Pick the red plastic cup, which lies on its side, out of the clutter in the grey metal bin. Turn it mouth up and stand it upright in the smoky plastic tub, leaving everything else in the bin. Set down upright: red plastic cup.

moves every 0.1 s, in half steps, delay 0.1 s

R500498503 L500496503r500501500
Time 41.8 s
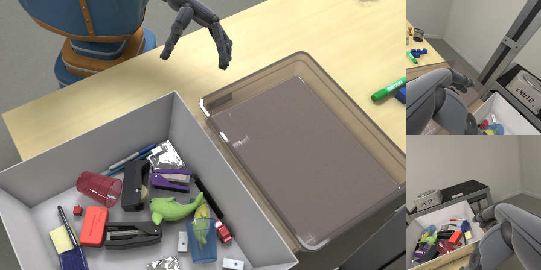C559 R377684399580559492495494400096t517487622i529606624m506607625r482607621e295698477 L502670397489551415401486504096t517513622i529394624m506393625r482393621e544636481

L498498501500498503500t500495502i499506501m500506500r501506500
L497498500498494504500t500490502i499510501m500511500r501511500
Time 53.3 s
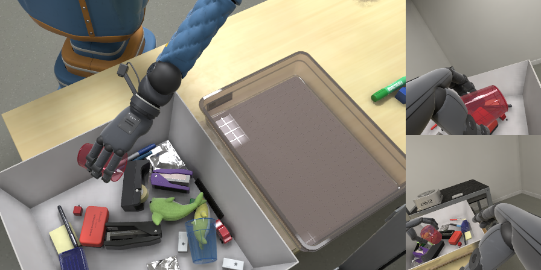C559 R377684399580559492495494400096t517487622i529606624m506607625r482607621e295698477 L453714364464591478544537582058t518491624i527417625m506416624r484415621e526641444

L507490502498500497500
L518482504494500492500
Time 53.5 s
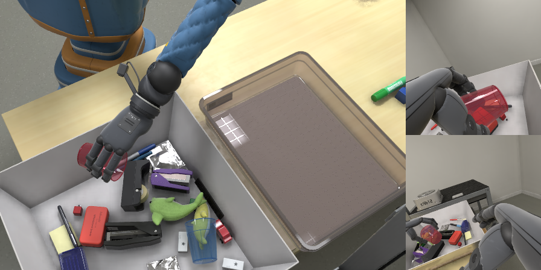C559 R377684399580559492495494400096t517487622i529606624m506607625r482607621e295698477 L454714364464591478544537582058t518491624i527417625m506416624r484415621e526641444

L536472507488498484500t500484499r500503500
L553466506484498480500
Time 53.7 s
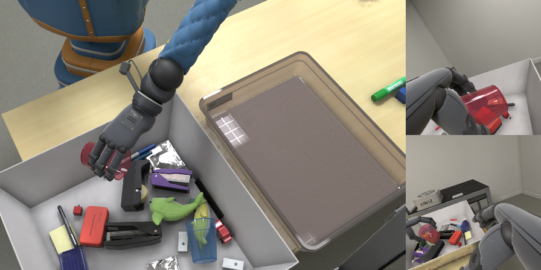C559 R377684399580559493495494400096t517487622i529606624m506607625r482607621e295698477 L458711364470592474545538580058t518491624i527417625m506416625r484415621e526636447

L570462508482498474500
L584464510479496471500
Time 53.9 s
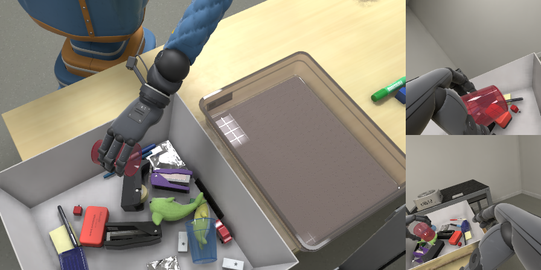C559 R377684399580559492495494400096t517487622i529606624m506607625r482607621e295698477 L466708364478592467548539578058t517491624i527417625m506416625r484415621e527632452

L593464511478496469500e502456547
L600470513480496468500
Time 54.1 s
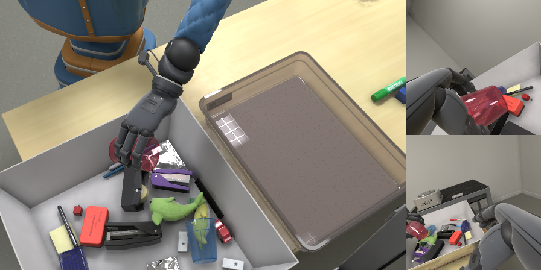C559 R377684399580559492495494400096t517487622i529606624m506607625r482607621e295698477 L476704365489591459552540575058t517491624i527417625m506416625r484415621e528627458

L602476513482496468500
L604484512484496467500
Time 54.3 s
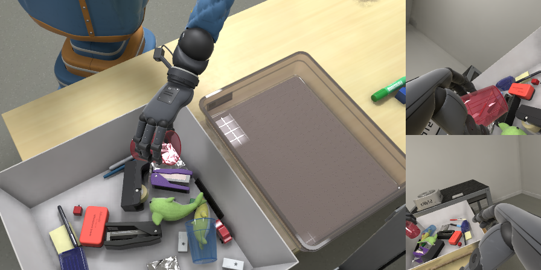C559 R377684399580559492495494400096t517487622i529606624m506607625r482607621e295698477 L488701366500588453555539573058t517491624i527417625m506416625r484415621e529625464

L606490511485498468500
L605494514485498468500
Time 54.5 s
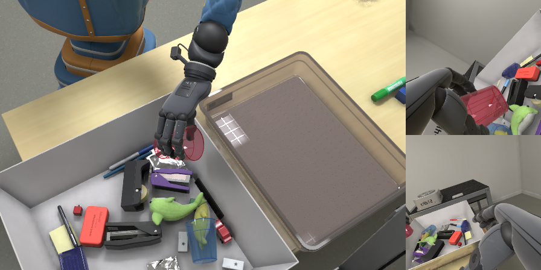C559 R377684399580559493495494400096t517487622i529606624m506607625r482607621e295698477 L497700367509585449558538572058t517491624i527417625m506416625r484415621e530624466

L605498514487498467500e518506529
L605502514487498467500e518510526
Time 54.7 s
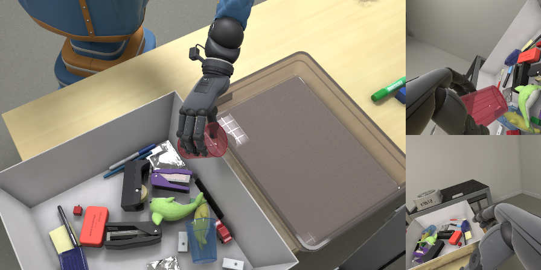C559 R378684399580559493495494400096t517487622i529606624m506607625r482607621e295698477 L512700368521580443563533570058t517491624i527417625m506416625r484415621e535626473

L605510514488500469500e524520524
L604516515490500467500e527528522
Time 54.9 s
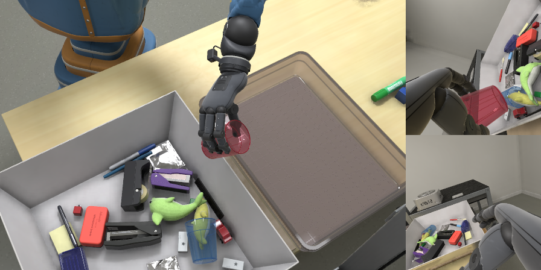C559 R377684399580559493495494400096t517487622i529606624m506607625r482607621e295698477 L523701369530574440567529568058t517491624i527417625m506416625r484415621e538628477

L602520513490500467500e528534519
L601526515491502466500e530542515
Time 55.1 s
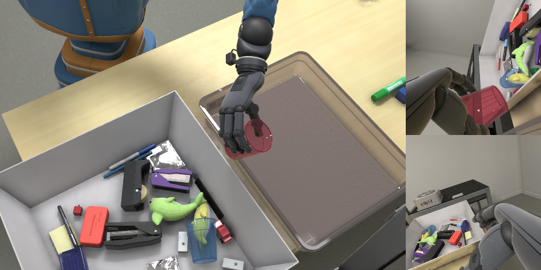C559 R378684399580559492495494400096t517487622i529606624m506607625r482607621e295698477 L532703370536569437569525568058t517491624i527417625m506416625r484415621e540630478

L598536514490504465500e527544509
L595544514490504465500e524546501
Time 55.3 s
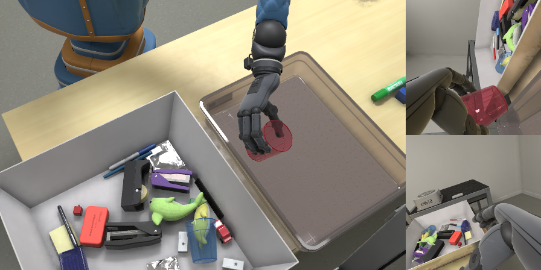C559 R378684399580559492495494400096t517487622i529606624m506607625r482607621e295698477 L543706371544562435573518566058t517491624i527417625m506416625r484415621e543635481

L587554513491506463500e519546492
L578560512493506462500
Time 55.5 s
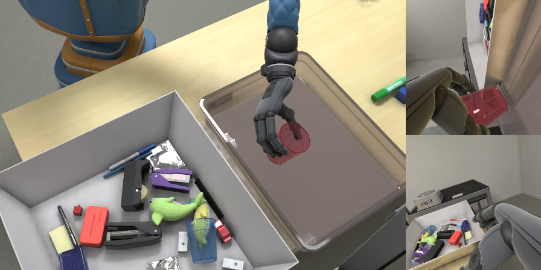C559 R378684399580559492495494400096t517487622i529606624m506607625r482607621e295698477 L554712372550553431576511564058t517491624i527417625m506416625r484415621e546640482

L568572512494506467500
L554580511493506472500
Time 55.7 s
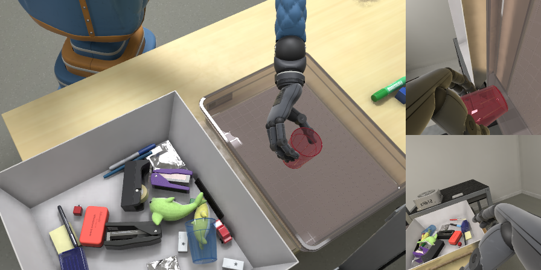C559 R378684399580559492495494400096t517487622i529606624m506607625r482607621e295698477 L562719373555544429579501561058t517491624i527417625m506416625r484415621e548644481

L536578507495504481500
L519568505
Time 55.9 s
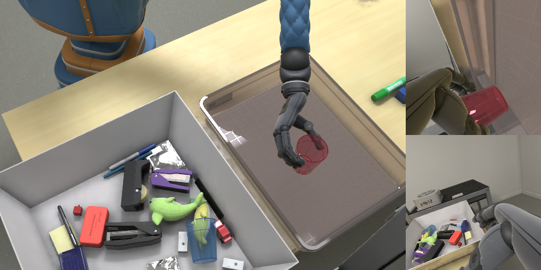C559 R378684399580559492495494400096t517487622i529606624m506607625r482607621e295698477 L568728374557537426580495559058t517491624i527417625m506416625r484415621e550651478

L507548505
L500530503
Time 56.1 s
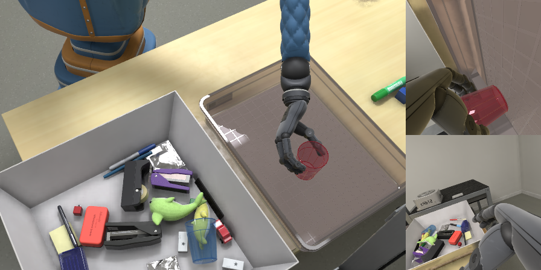C559 R378684399580559492495494400096t517487622i529606624m506607625r482607621e295698477 L569736374557536426580494559058t517491624i527417625m506416625r484415621e551658476

L498518501
L500514503
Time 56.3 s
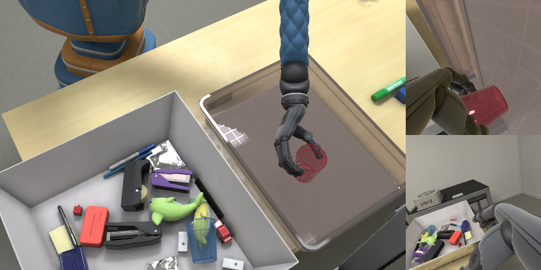C559 R378684399580559492495494400096t517487622i529606624m506607625r482607621e295698477 L570739374557536426580494559058t517491624i527417625m506416625r484415621e551662476

hold
hold
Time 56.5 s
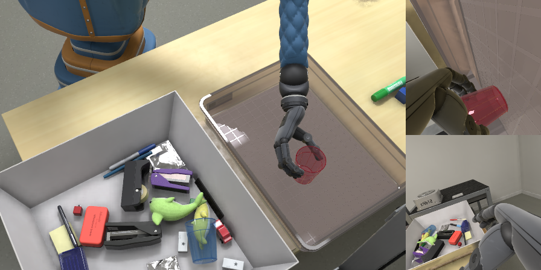C559 R378684399580559492495494400096t517487622i529606624m506607625r482607621e295698477 L570740374557535426580494559058t517491624i527417625m506416624r484415621e551663475

L498500501t500487499i500507500m500503500r500502500
Lt500496500i500502500m500501500r500501500
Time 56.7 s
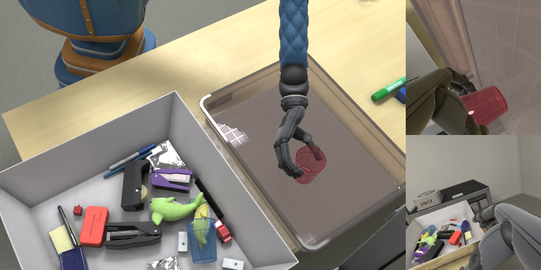C559 R377684399580559492495494400096t517487622i529606624m506607625r482607621e295698477 L570740374557535426580494559058t517491624i527417625m506416625r484415621e551663475

Lt500501500i500499500m500499500r500499500
Lt501501500i500499500m500499500r500499500
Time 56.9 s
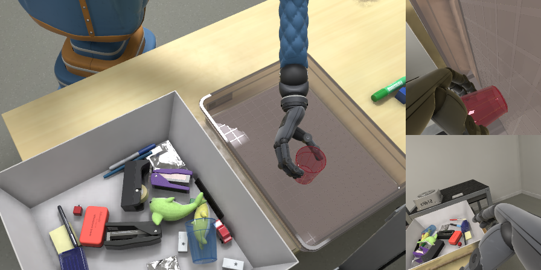C559 R377684399580559492495494400096t517487622i529606624m506607625r482607621e295698477 L570740374557535426580494559059t516492624i527416625m506415625r484415621e551663475

Lt501501500i500498500m500498500r500497500
Lt501502500i500497500m500497500r500497500
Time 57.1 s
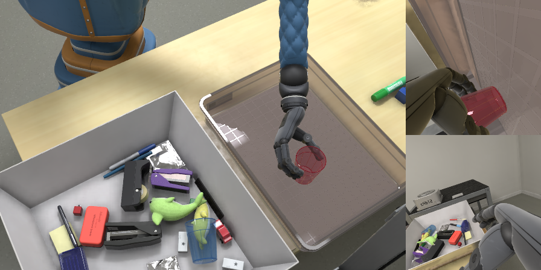C559 R378684399580559492495494400096t517487622i529606624m506607625r482607621e295698477 L570740374557536426580494559061t517493624i527415625m506415625r484414621e551663475

L498494504t500506500i501494500m500494500r499494500
Lt500509500i501490500m500491500r499491500
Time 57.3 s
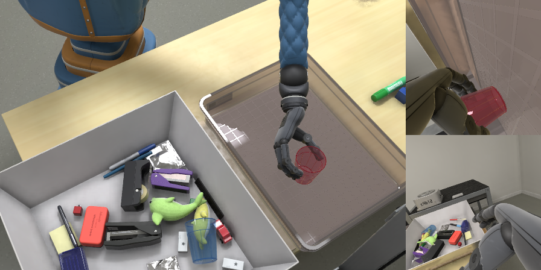C559 R378684399580559492495494400096t517487622i529606624m506607625r482607621e295698477 L570740374557536426580494560066t517494624i527413625m506412625r484411621e551663475

Lr499493500
hold
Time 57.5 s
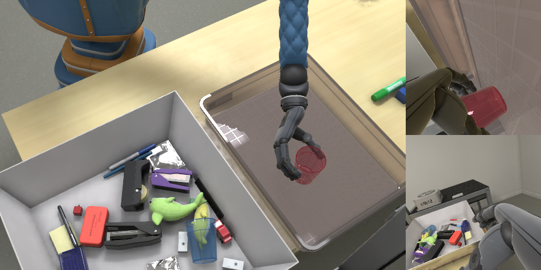C559 R378684399580559492495494400096t517487622i529606624m506607625r482607621e295698477 L570740374557536426580494560076t517499624i528407625m506407625r483406621e551663475

Li500499500
hold
Lt500503500i500497500m500497500r500497500
L495490507t500508499i501493500m500491500r499492500
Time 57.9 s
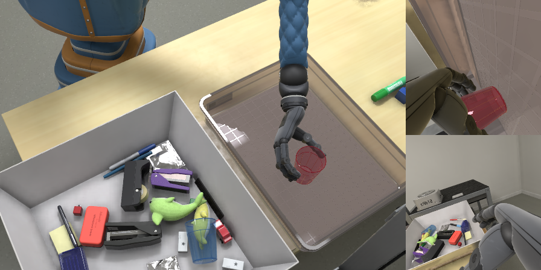C559 R378684399580559492495494400096t517487622i529606624m506607625r482607621e295698477 L570740374557536426580494560081t517502624i528405625m506405625r483404621e551663475

L488482514m500492500
L481472525i500496500
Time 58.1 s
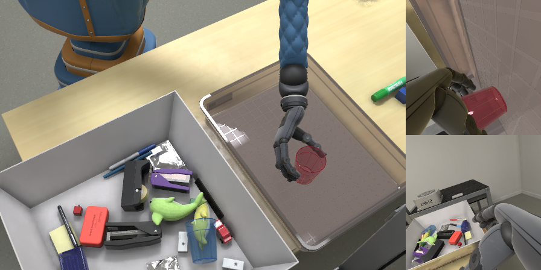C559 R378684399580559492495494400096t517487622i529606624m506607625r482607621e295698477 L569740375557536426580494560087t517505624i528401625m506402625r483401621e551662475

L475460533i500499500
L470446539
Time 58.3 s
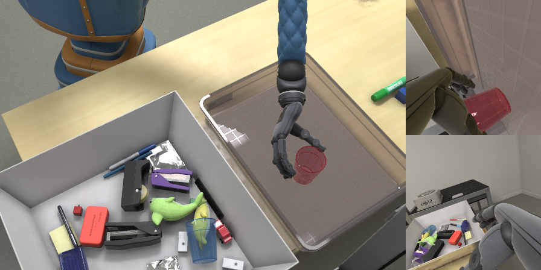C559 R378684399580559492495494400096t517487622i529606624m506607625r482607621e295698477 L567736378557536426580494560096t517510623i529397625m506397625r482397621e550655477

L465434543
L468424543
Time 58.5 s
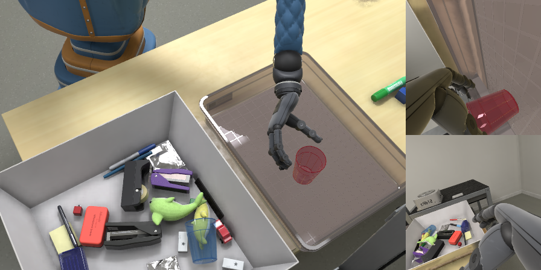C559 R378684399580559492495494400096t517487622i529606624m506607625r482607621e295698477 L564732381557536426580494560096t517510623i529397624m506397625r482397621e550651478

L470420539
L476426531e471432525
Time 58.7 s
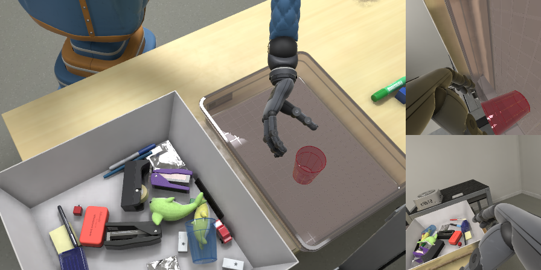C559 R378684399580559493495494400096t517487622i529606624m506607625r482607621e295698477 L560722387558536426580494560096t517510623i529397625m506397625r482397621e546638484

L483436524
L488452514
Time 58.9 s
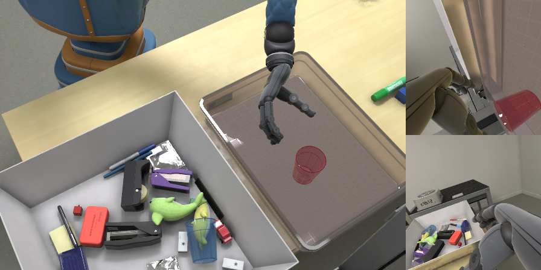C559 R377684399580559492495494400096t517487622i529606624m506607625r482607621e295698477 L558716389558536426580494560096t517510623i529397625m506396625r482397621e544634485

L493468511
L497482505
